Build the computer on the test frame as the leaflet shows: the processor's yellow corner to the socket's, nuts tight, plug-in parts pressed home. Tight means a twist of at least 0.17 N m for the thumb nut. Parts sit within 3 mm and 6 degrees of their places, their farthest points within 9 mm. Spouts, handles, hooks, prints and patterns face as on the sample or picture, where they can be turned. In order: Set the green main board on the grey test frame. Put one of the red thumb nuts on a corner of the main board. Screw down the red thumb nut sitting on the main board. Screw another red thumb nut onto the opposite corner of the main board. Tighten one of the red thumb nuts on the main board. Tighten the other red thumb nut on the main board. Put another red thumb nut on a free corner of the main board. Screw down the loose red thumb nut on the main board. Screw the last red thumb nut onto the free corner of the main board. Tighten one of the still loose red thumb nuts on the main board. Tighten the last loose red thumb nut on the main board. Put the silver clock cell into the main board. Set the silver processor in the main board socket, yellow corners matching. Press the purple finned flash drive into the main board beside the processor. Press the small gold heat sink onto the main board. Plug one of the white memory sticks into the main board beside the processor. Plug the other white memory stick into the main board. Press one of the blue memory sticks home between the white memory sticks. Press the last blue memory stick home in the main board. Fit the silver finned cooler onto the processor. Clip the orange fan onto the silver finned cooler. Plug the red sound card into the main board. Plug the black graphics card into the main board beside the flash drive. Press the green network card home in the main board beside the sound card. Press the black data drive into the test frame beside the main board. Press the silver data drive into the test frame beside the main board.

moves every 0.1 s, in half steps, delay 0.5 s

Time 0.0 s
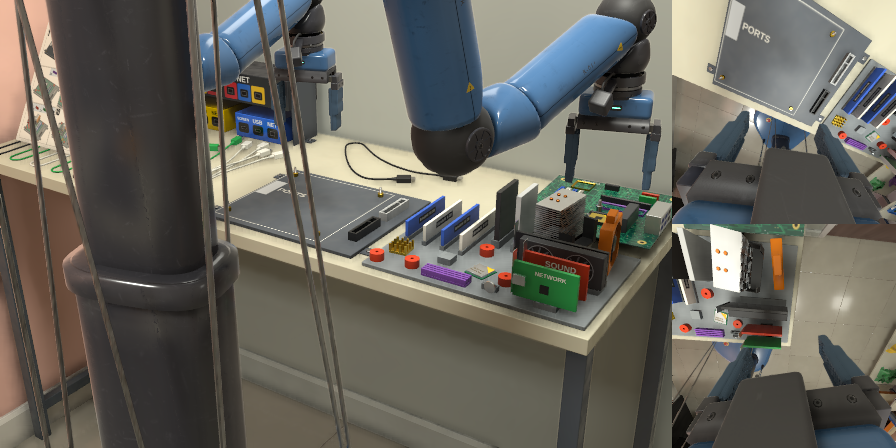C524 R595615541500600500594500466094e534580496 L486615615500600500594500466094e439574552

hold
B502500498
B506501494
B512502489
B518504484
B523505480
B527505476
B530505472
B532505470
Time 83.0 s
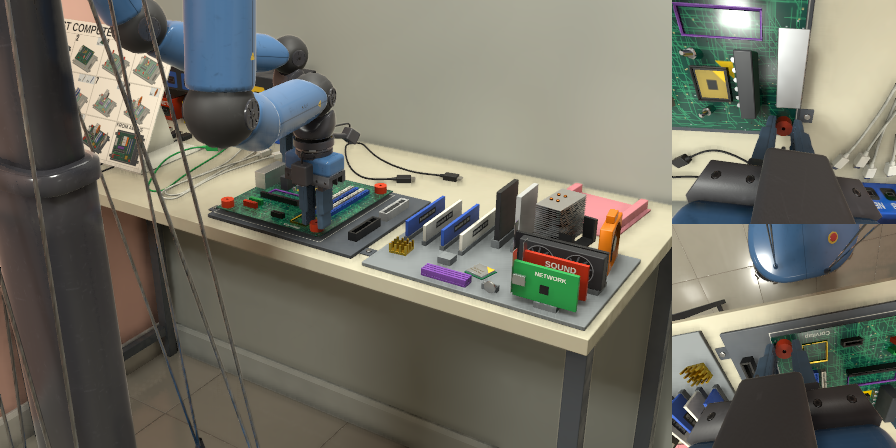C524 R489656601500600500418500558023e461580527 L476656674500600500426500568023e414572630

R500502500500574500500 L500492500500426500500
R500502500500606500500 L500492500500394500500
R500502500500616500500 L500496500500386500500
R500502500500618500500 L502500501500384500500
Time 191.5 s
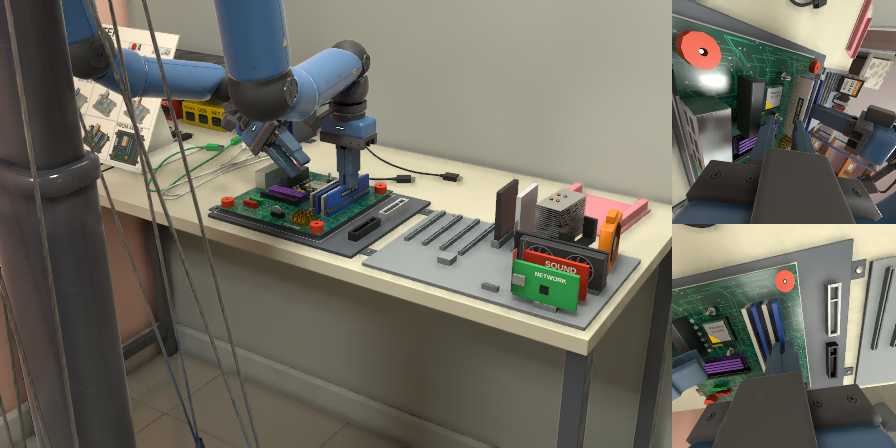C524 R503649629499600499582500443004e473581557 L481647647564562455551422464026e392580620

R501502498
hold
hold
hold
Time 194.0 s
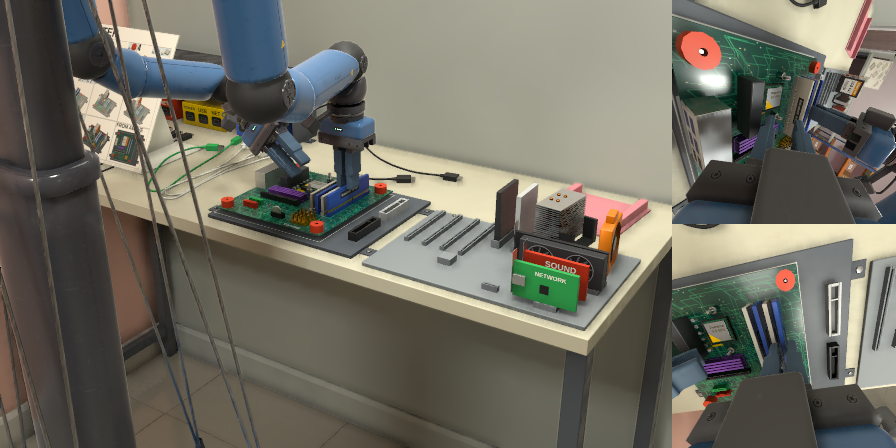C524 R503649629500600501582500443011e472581555 L481647647564562455551422464026e392580620

R500500500500500500488
hold
hold
hold
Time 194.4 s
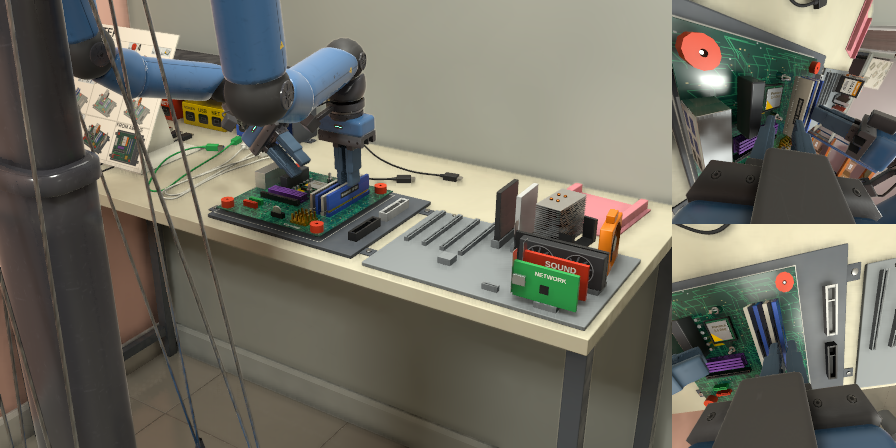C524 R503648628502600503582500443011e472582553 L481647647564562455551422464026e392580620

hold
hold
hold
R500502500497500501500
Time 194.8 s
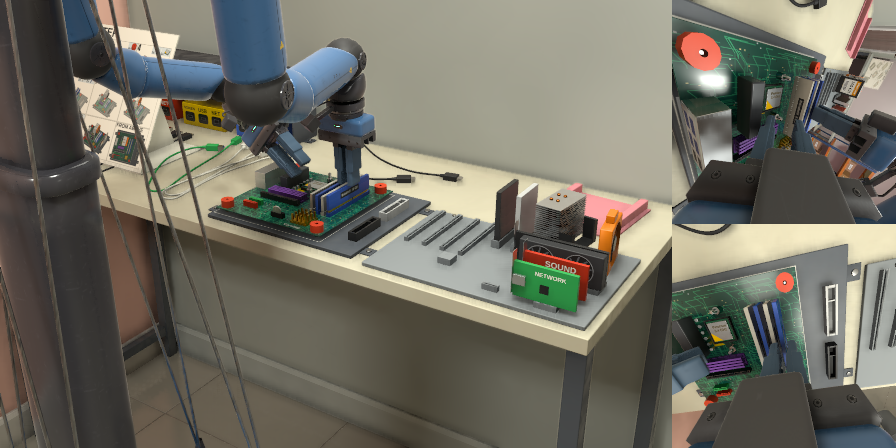C524 R503648629502600503582500443006e471582553 L481647647564562455551422464026e392580620

R498504499494498503500
R498510499
R498518499499500502500
R499526497
R500532496
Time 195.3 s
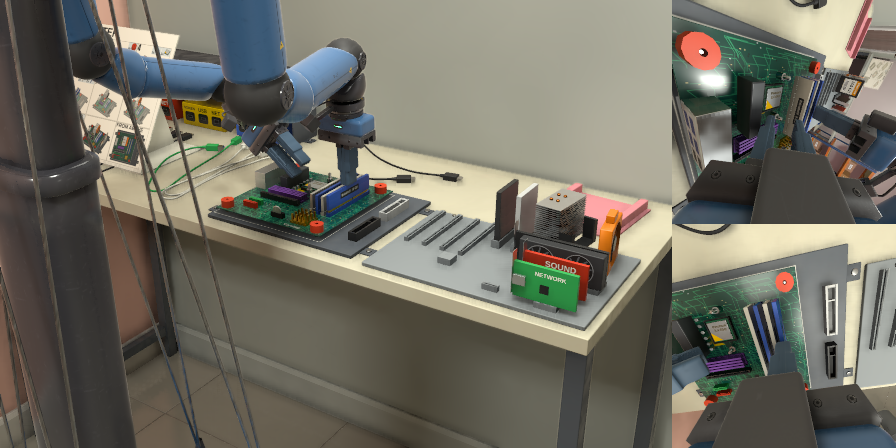C524 R503648628502600503582500443000e472581554 L481647647564562455551422464026e392580620

R500532496
R500534496
R500530496
R500522496
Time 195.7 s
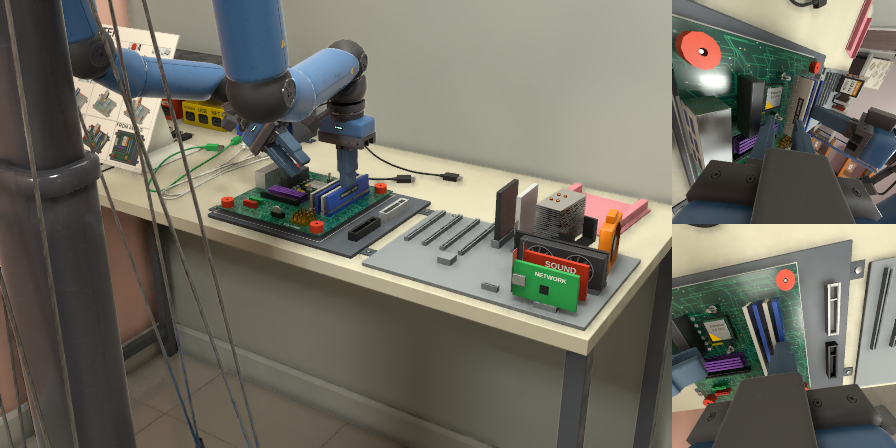C524 R503649628500600501582500443000e472581555 L480647647564562455551422464026e392580620

R502514497
R501504498
R501500498
R501498498
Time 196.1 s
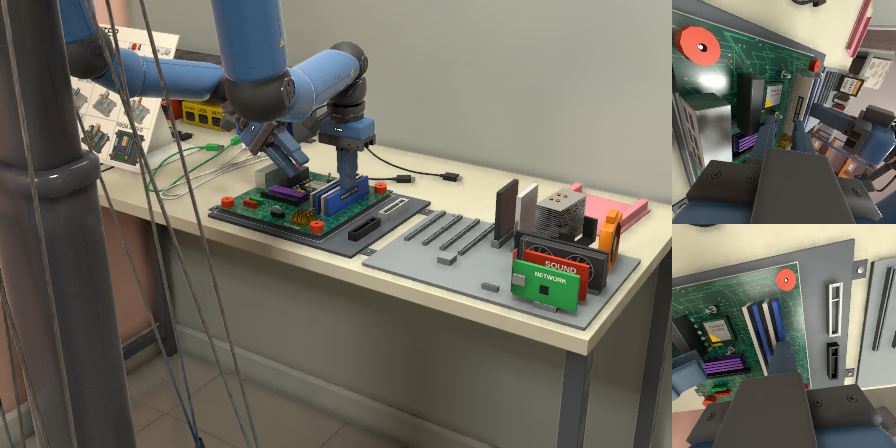C524 R503649629500600501582501443000e473581556 L480647646564562455551422464026e392580620

R500498500
hold
R500500500500500500540
R500490500500500500540 L498490499
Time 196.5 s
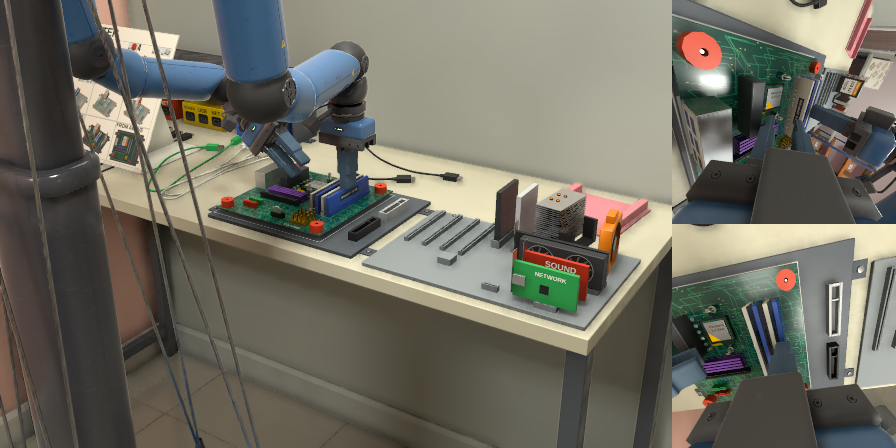C524 R503649628499600500582500443000e472581555 L481647647564562455551422464026e392580620

R503474499500500500540 L497476501
R518460489500502500540 L484470504504500505500
R540450475500502500540 L460472509511500513500
R567456460500502500538 L436478514515500522500
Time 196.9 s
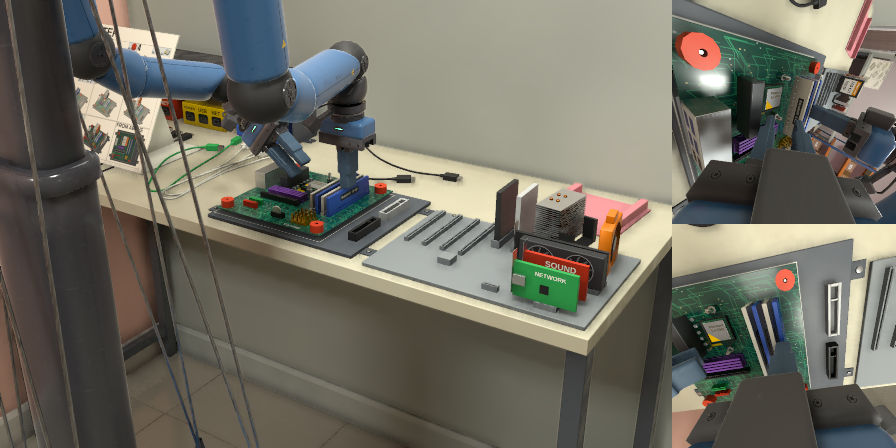C524 R503649628500600500582500443000e472581555 L481647647564562455551422464026e392580620

R590474448500504500500 L418486518519500527500
R601484441498504499500 L408494519521500531500
R604486440498504499500 L405496521520500533500
R606486441499504497500 L405494524520502533500
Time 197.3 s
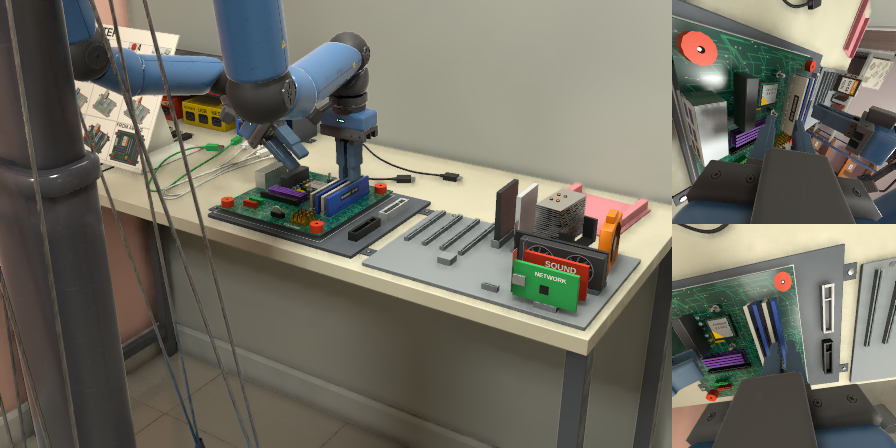C524 R506642627500600500582500442024e472581554 L478642648562565457553424462026e388581616

R606486441499504497500 L405494524522502534500
R606486441498504499500 L404492523523500532500
R604486440498504499500 L401492524523500532500
R604486440498504499500 L406492522520500533500
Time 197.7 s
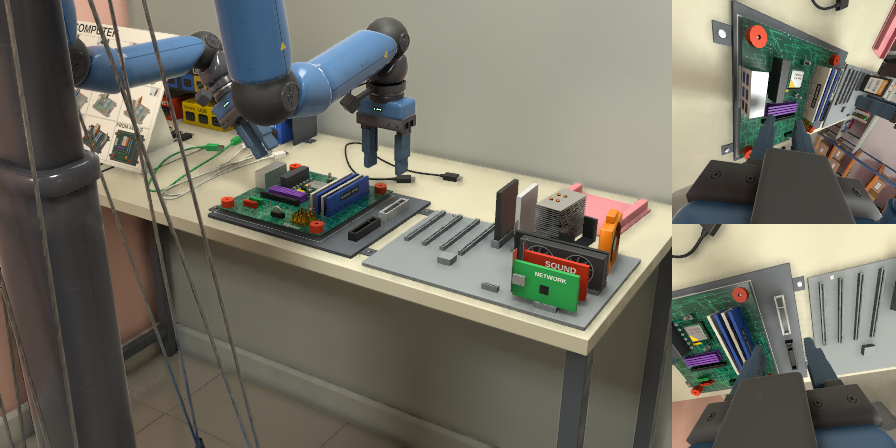C524 R526636615499600500580501440055e476581554 L459639652546583468568444453026e381582608

R605486438498506499500 L414492522520502530500
R606486441 L427494518517502526500
R606486441501504498500 L443496515514500520500
R596490445500504500500 L463502509508500514500
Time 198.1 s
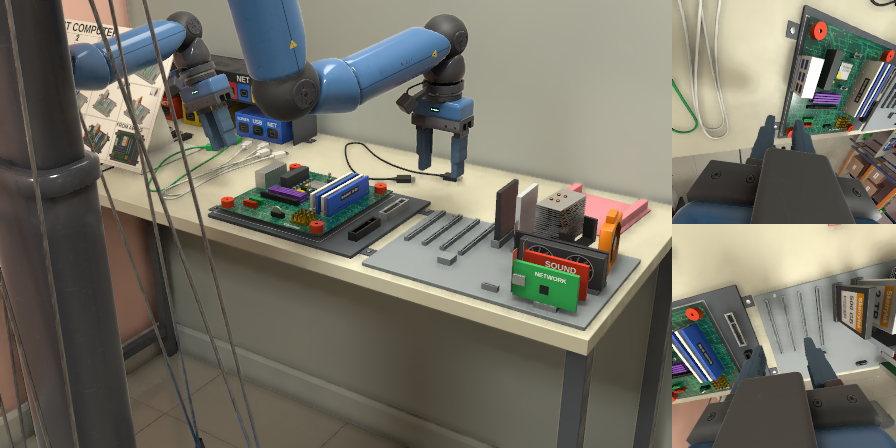C524 R549633602500600500578500438055e486579556 L438637657525595483578470445026e376582601

R583494453498504499500 L482512503
R561506466 L493514500502500504500
R535524479 L497508501502500501500
R515528490
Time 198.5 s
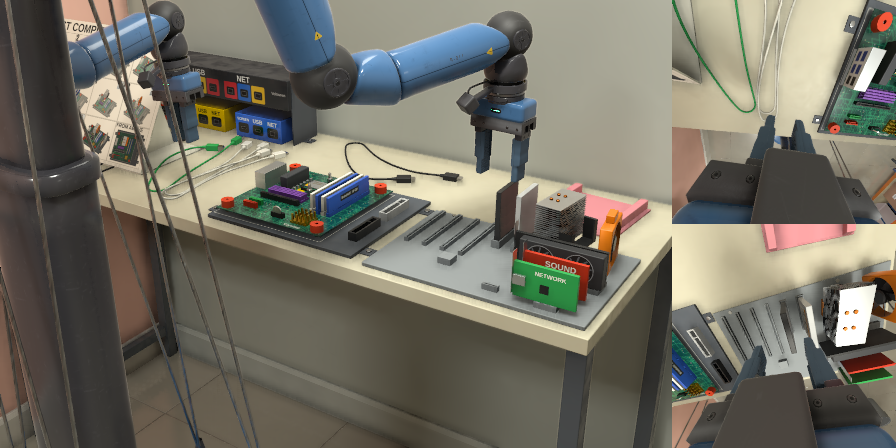C524 R572630588500600500576500435055e501575557 L420635662505600497582494443026e373581596

R505518499
hold
hold
R500500500
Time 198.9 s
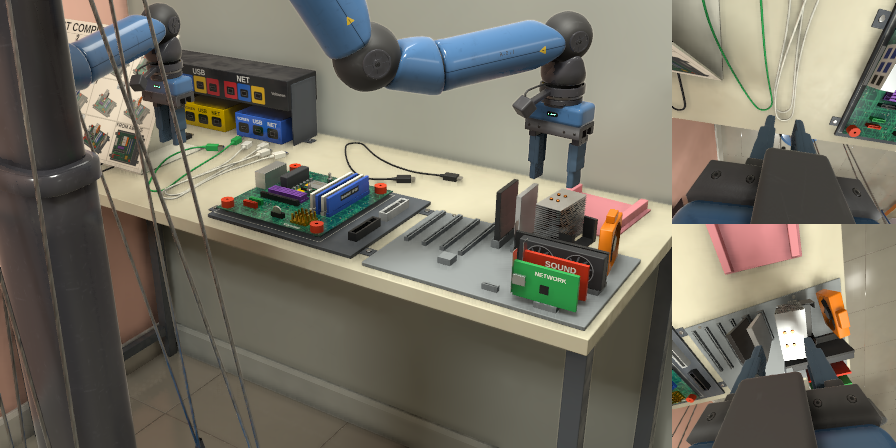C524 R589631579499600500575500434055e512569557 L416637662500600500582500443026e373581595

hold
hold
R498502499500502500500
R497516498
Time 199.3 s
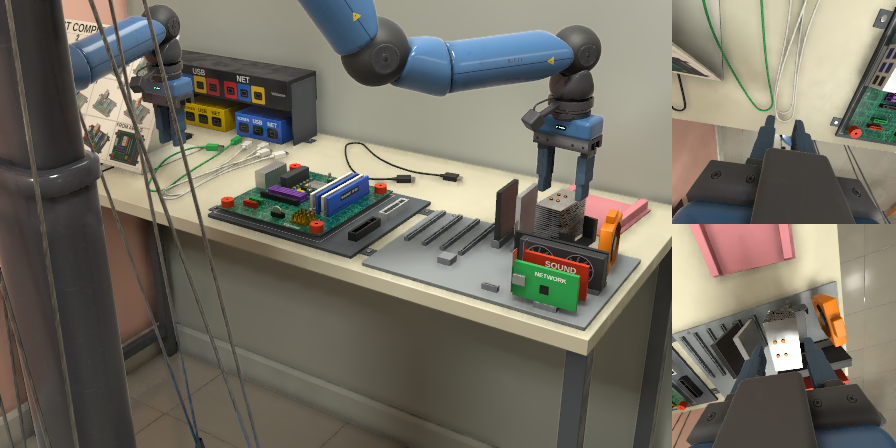C524 R590634578500600500575500434055e513569557 L416638662500600500582500442026e373581595

R498530496500502500500
R499534497
R500528500
R500514500
hold
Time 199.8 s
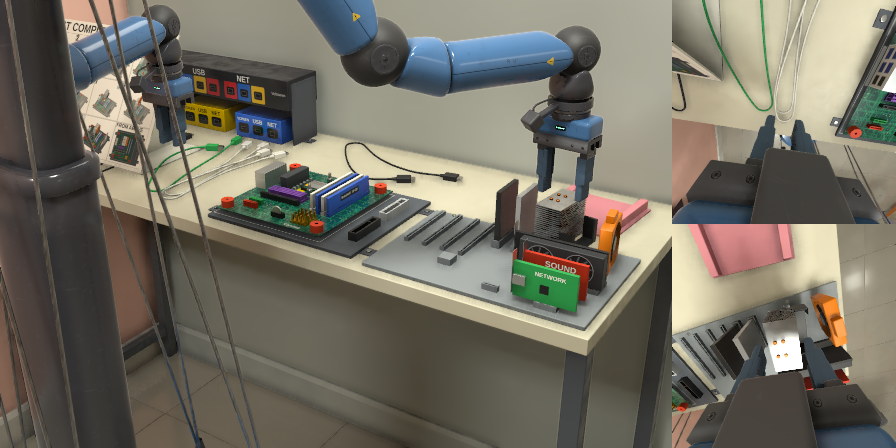C524 R590636578500600500574500433055e513569557 L416638662500600500582500442026e373581595

hold
hold
hold
R500500500502500501478
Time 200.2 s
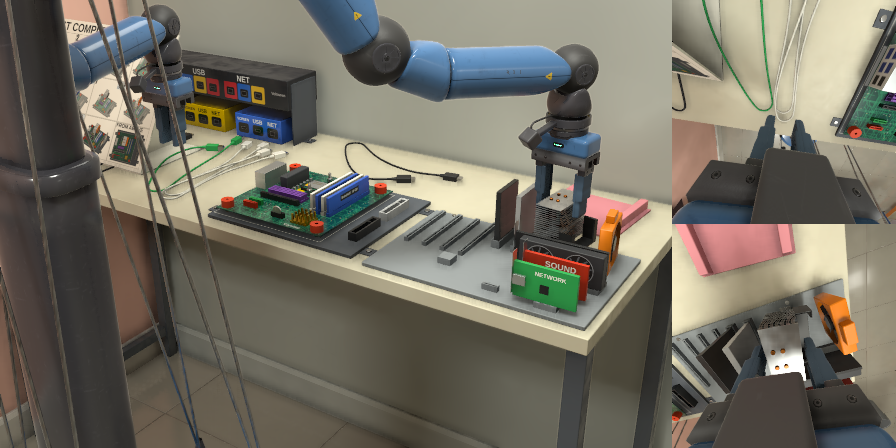C524 R590642578500600500574500432055e514568557 L416638662500600500582500442026e373581595

hold
hold
hold
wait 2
R500490500
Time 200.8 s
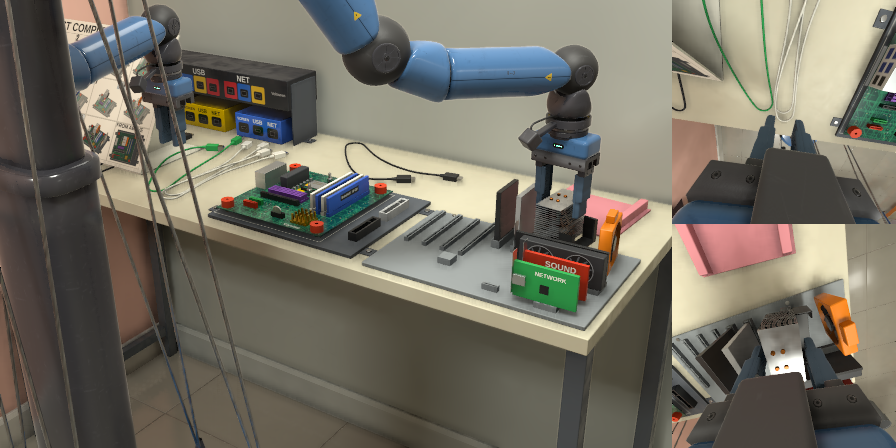C524 R590642578500600500574501432055e514568557 L416638662500600500582500442026e373581595

R500474500
R502450501
R500426500
R497416501
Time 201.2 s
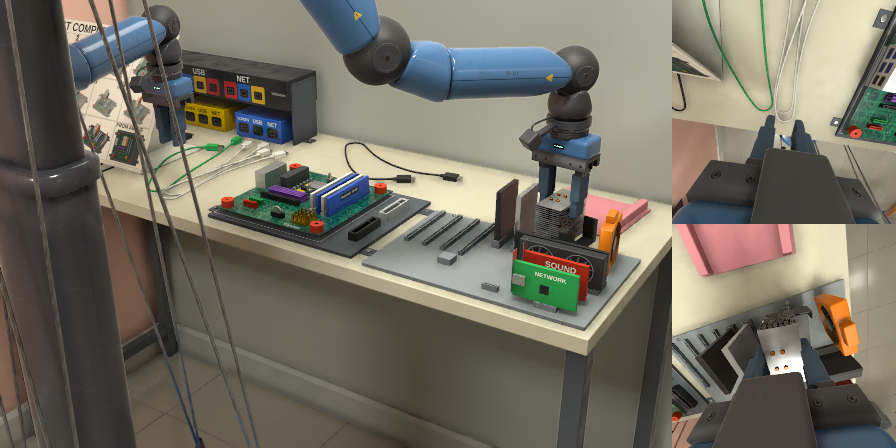C524 R590642578500600500574501432044e514568557 L416638662500600500582500442026e373581595

R495416501
R486420508
R469422521
R446440538500498500500
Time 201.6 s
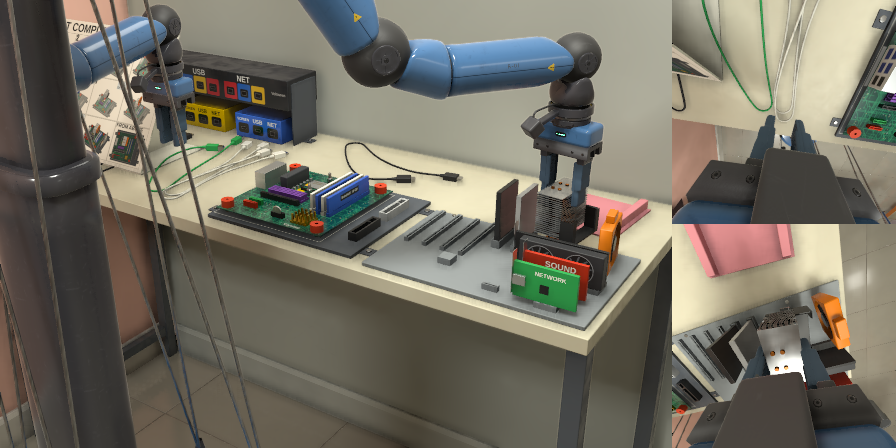C524 R590632578499600500574501432044e513569556 L417638662500600500582500442026e373581595

R420468555
R401492568500496500500
R396502572
R398506573500496500500
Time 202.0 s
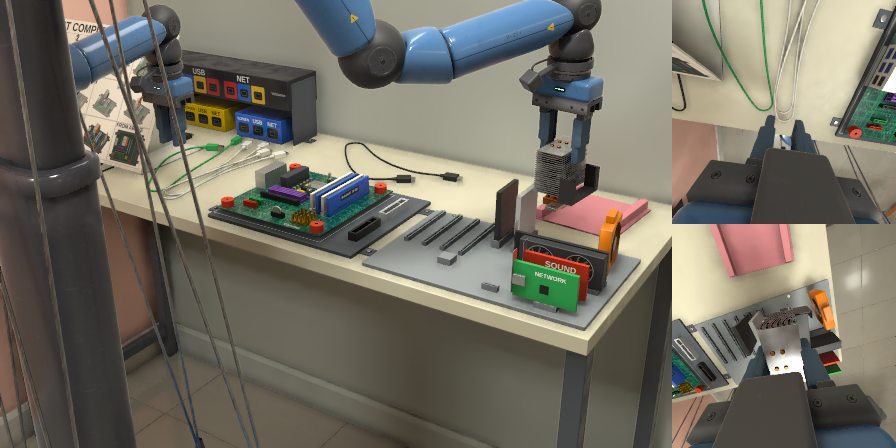C524 R586615580500600501574501432044e511570557 L416638662500600500582500442026e373581595

R398508573500496500500
R396508572500496500500
R396508572502496501500
R398506573502496501500
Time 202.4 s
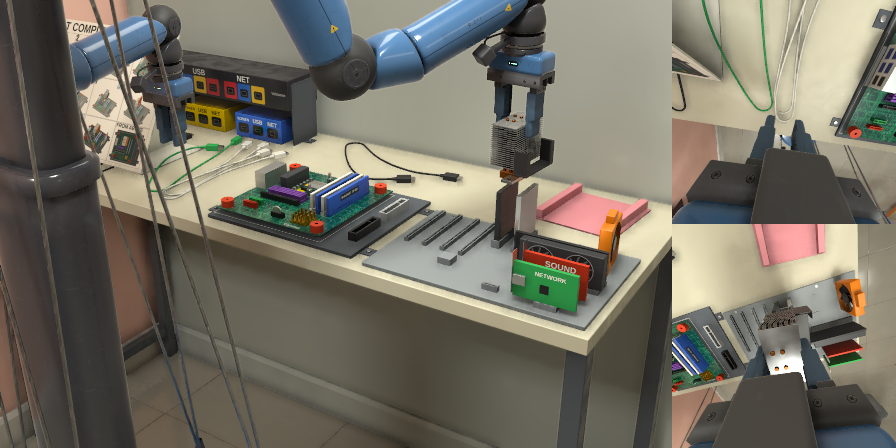C524 R566612594500600500575500434044e498576559 L416638662500600500582500442026e373581595

R398506573
R395508574500496500500
R395508574
R396508572501496503500
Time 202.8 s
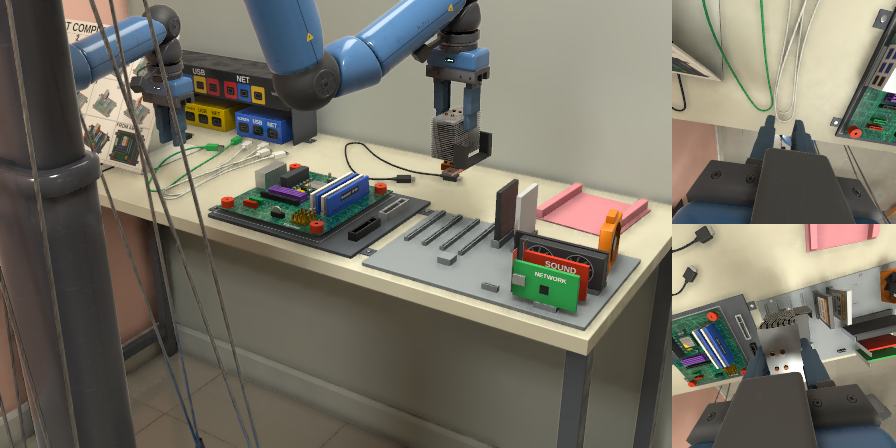C524 R544614610500600500577500437044e486579560 L416638662500600500582500442026e373581596

R398508573501496503500
R398506573502496501500
R398506573
R410518564500498500500
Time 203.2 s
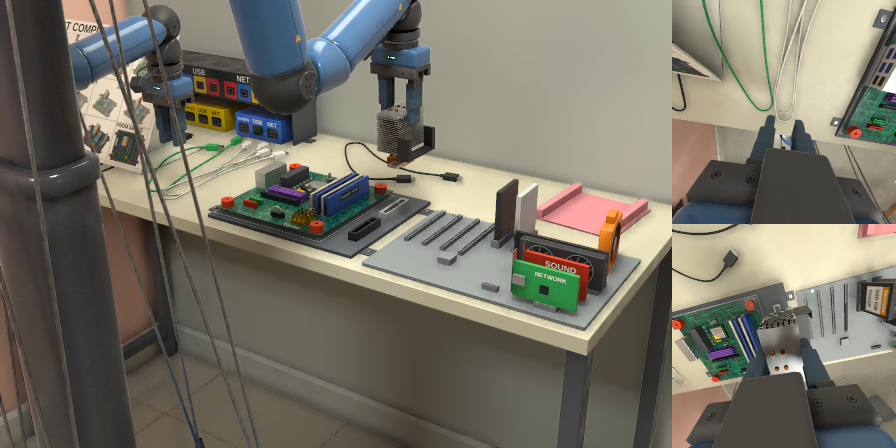C524 R521616626501600500579499439044e479580562 L416638662500600500582500442026e373581595

R429536551500496500500
R452548535
R477550517
R493538505
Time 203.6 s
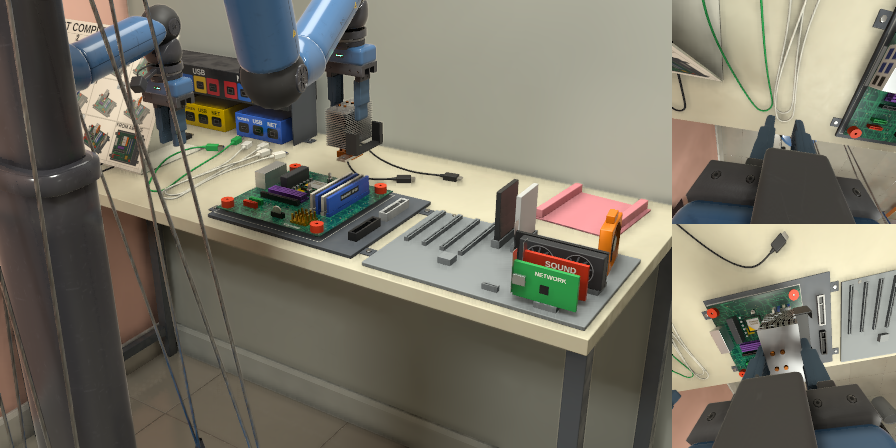C524 R499619642500600500581500441044e475579568 L416638662500600500582500442026e373581595

R499520502
R499506502
hold
hold
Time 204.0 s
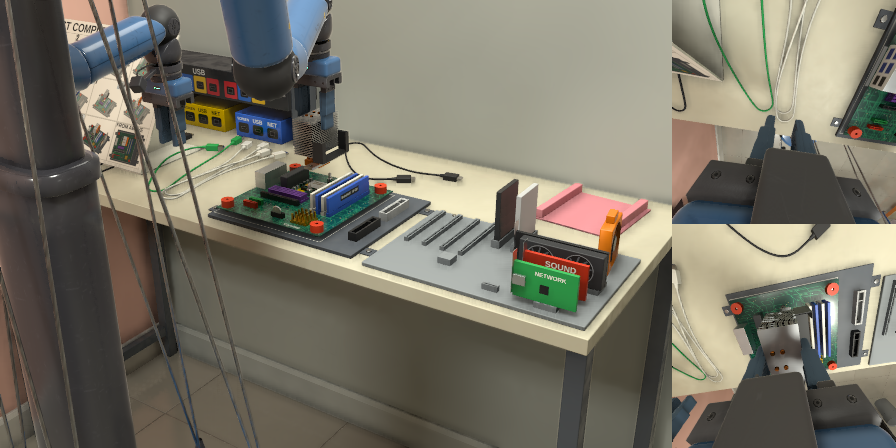C524 R487629650500600500582500442044e473578572 L416638663500600500582500442026e373581595

R500496500
hold
hold
hold
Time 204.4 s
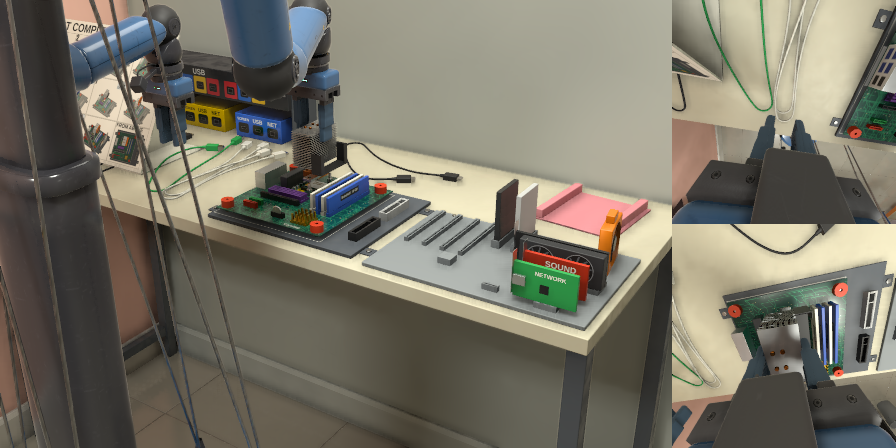C524 R487632650500600500582500442044e473578572 L416638662500600500582500442026e373581595

hold
R499494497
hold
hold
hold
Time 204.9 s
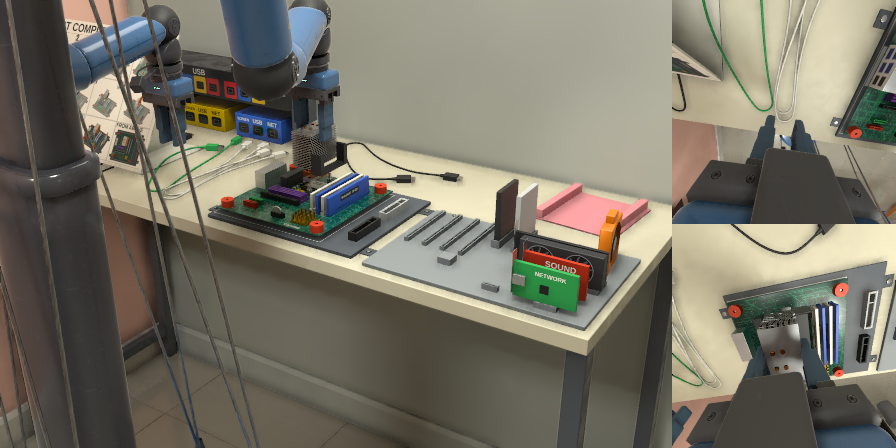C524 R487633650500600500582500442044e473578572 L416638663500600500582500442026e373581595

R499500497
R499504495502498501500
R499504495
R499502497
R498504499
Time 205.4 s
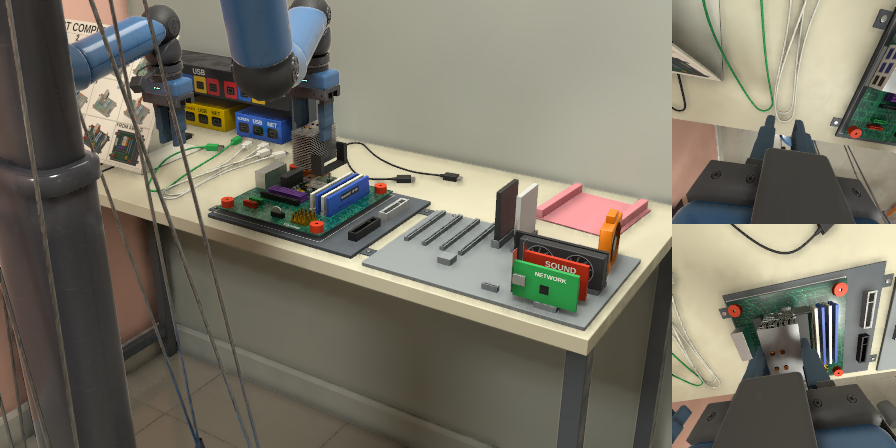C524 R487632650500600500582500442044e473578571 L416638663500600500582500442026e373581595

R500506500
R498506499
R499506497
hold
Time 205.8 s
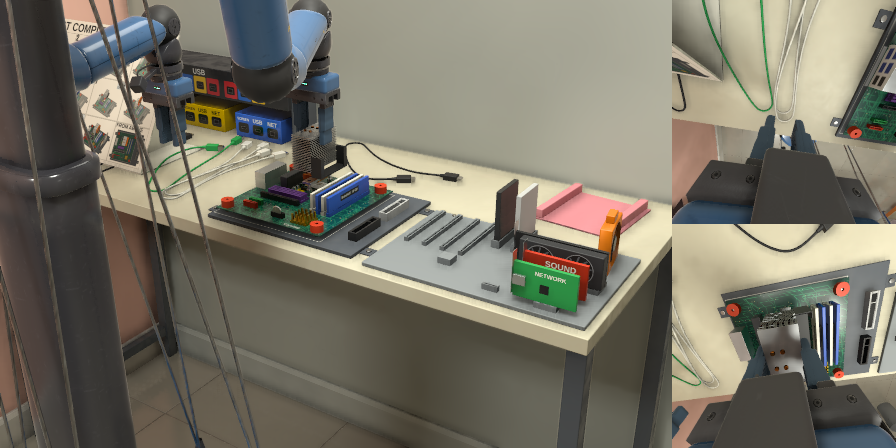C524 R487634649500600501582501443044e473578570 L416638662500600500582500442026e373581595

R499498497
hold
hold
R499504497
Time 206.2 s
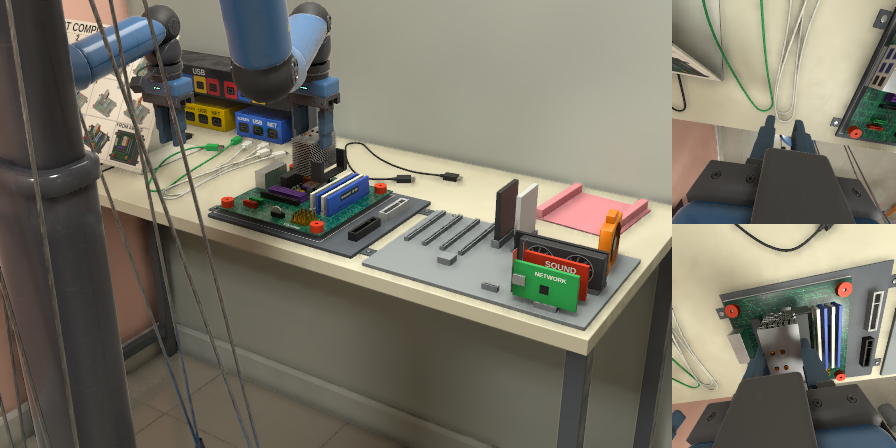C524 R487636650500600501582501443044e473578570 L416638663500600500582500442026e373581595

R499512497
R499518495
R498526492
R498530492
R500528493
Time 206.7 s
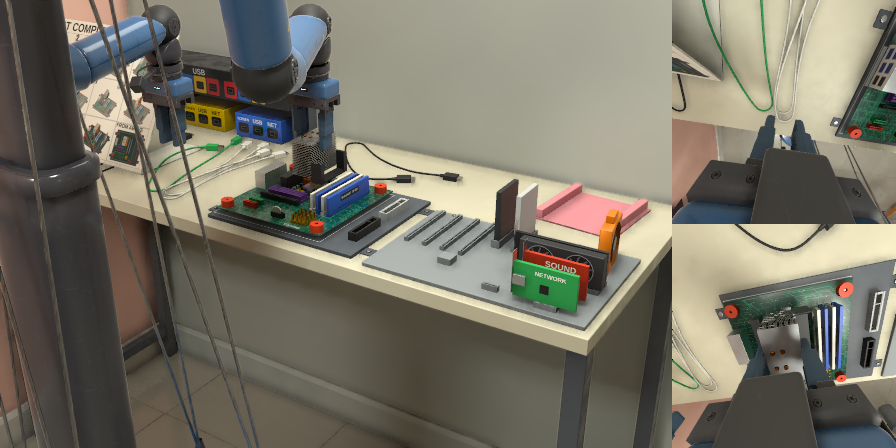C524 R487637650500600501582501443044e473578570 L416638663500600500582500442026e373581595

R500514493
R500500496
R500498496
hold
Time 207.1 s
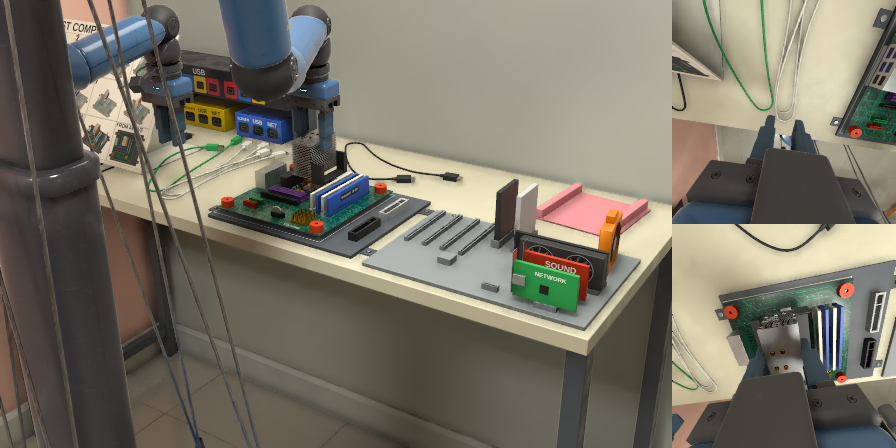C524 R487637650500600501582501443044e473578571 L416637662500600500582500442026e373581596

hold
hold
R501496498500500500500
hold
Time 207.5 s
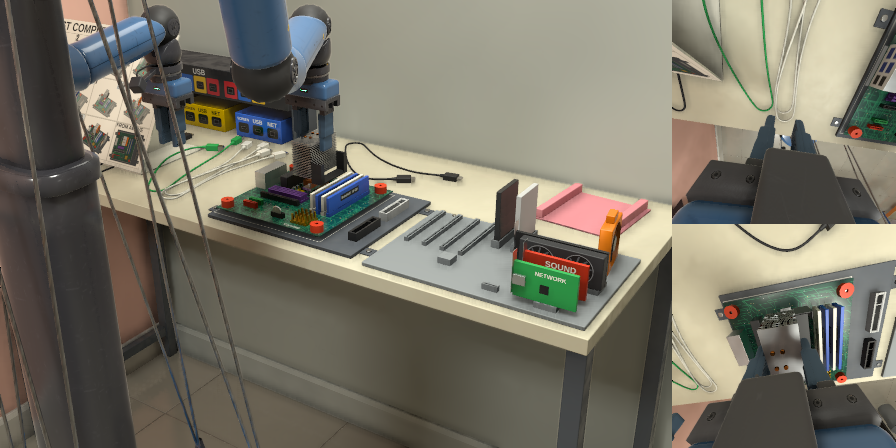C524 R487637650500600501582501443044e473578570 L416638663500600500582500442026e373581595

hold
hold
hold
hold
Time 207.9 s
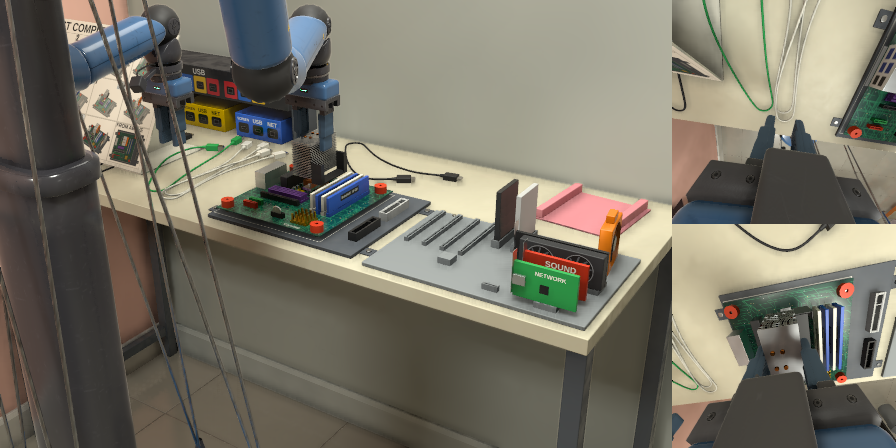C524 R487637650500600501582501443044e473578570 L416638663500600500582500442026e373581595

hold
hold
R501496498500500500510
R501498498
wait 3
R498492499
R498476499
R503458495
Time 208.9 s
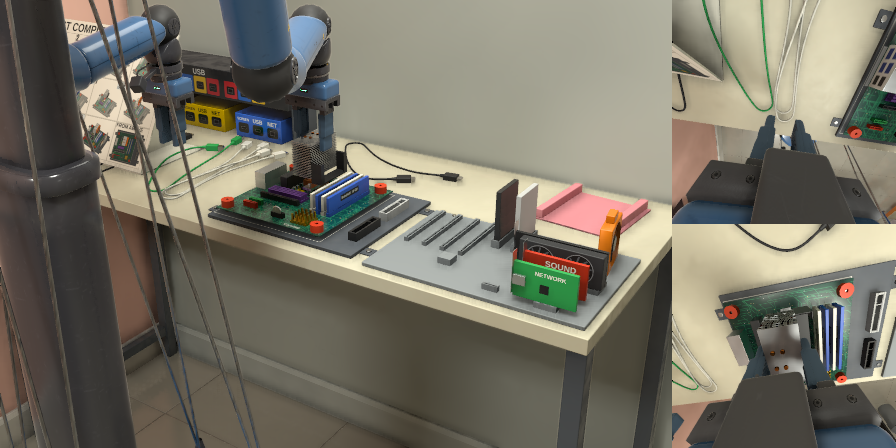C524 R487637650500600501582501443053e473578570 L416638663500600500582500442026e373581595

R513444489
R536454474
R563476455497498501500
R584494442
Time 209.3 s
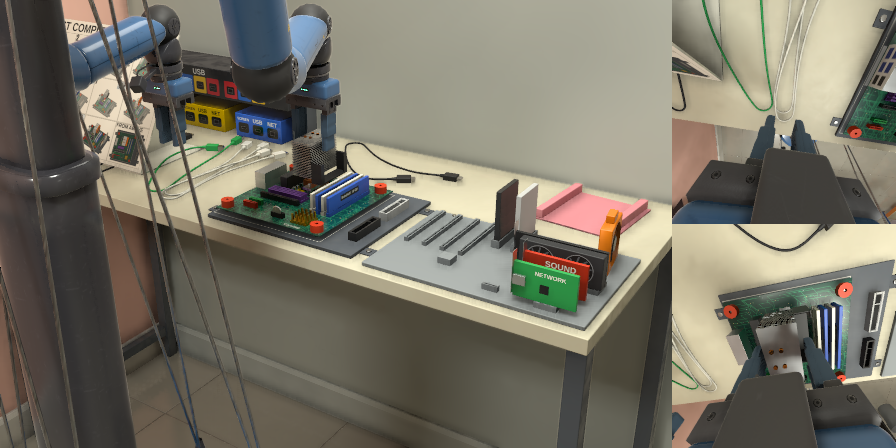C524 R487635649500600501582501443054e473578570 L416638662500600500582500442026e373581595

R595502435500496500500
R597504431
R599504432499498497500
R599504432499496497500
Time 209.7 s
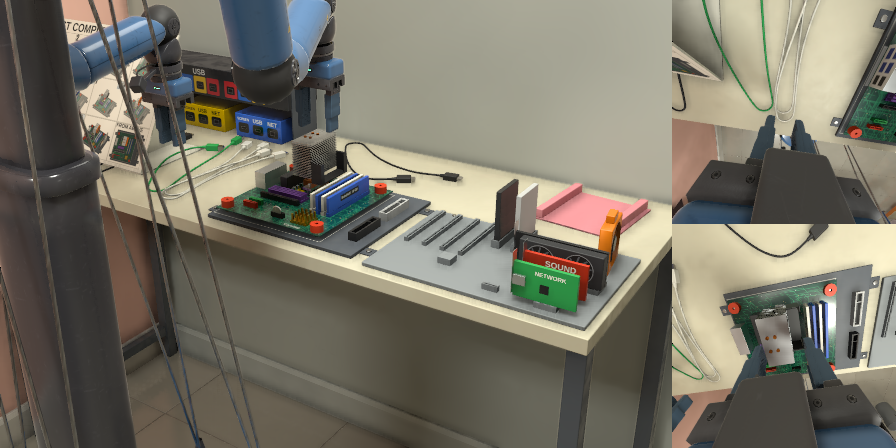C524 R493625645500600501582501443054e474579567 L416638662500600500582500442026e373581595

R599504432
R599504432498498499500
R599504432498496499500
R601504433
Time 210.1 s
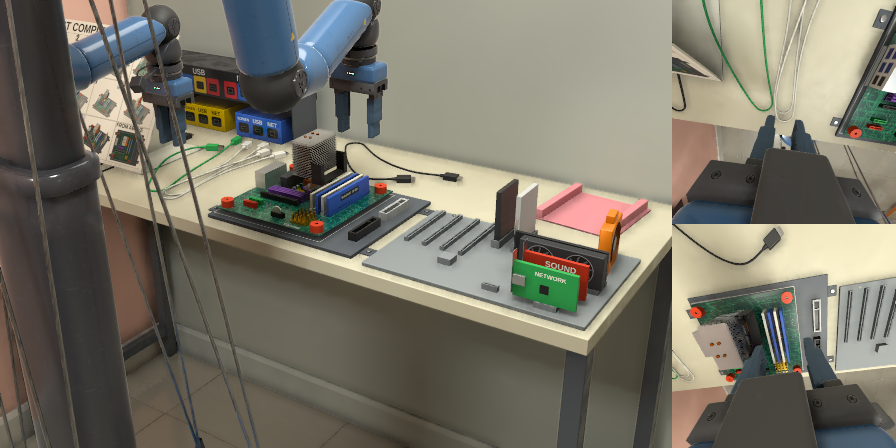C524 R514626631499600501584501445054e477580560 L416638662500600500582500442026e373581595

R599504432499498497500
R599504432499496497500
R599504432
R601502433498496499500
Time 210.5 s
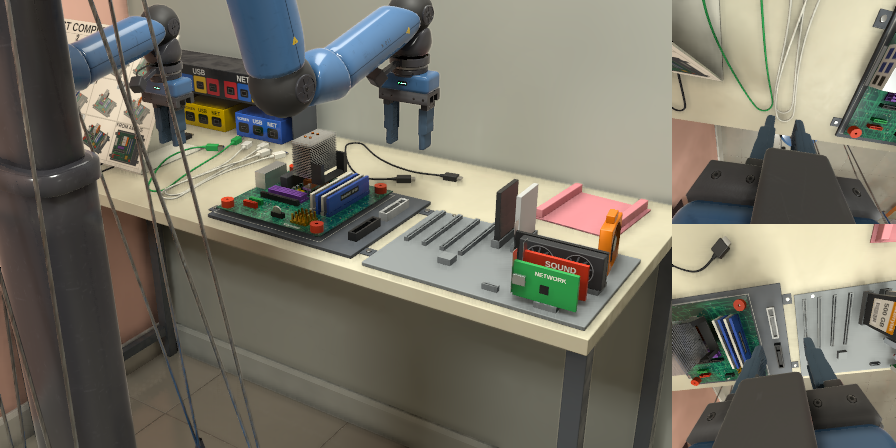C524 R536626616499600501585501447054e482580558 L416638662500600500582500442026e373581595

R601502433
R601504433499498497500
R601504433501496498500
R599502432
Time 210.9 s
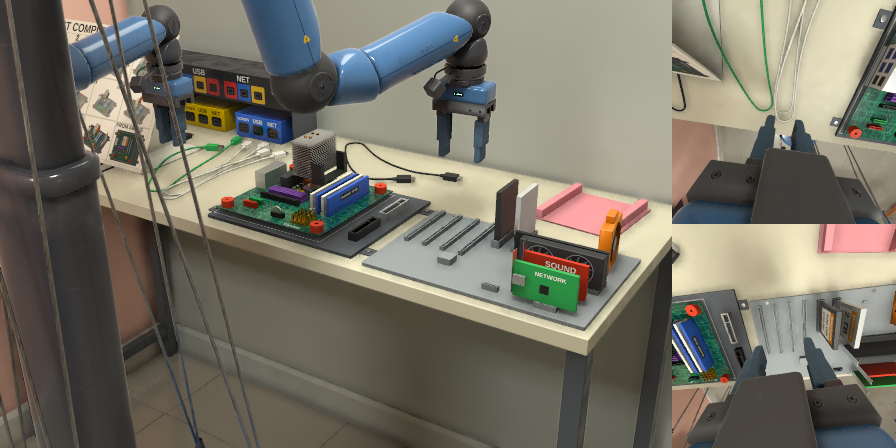C524 R558627601499600501586501449054e492578558 L416638662500600500582500442026e373581595

R599502432498498499500
R591504437498496499500
R582506446
R560516460
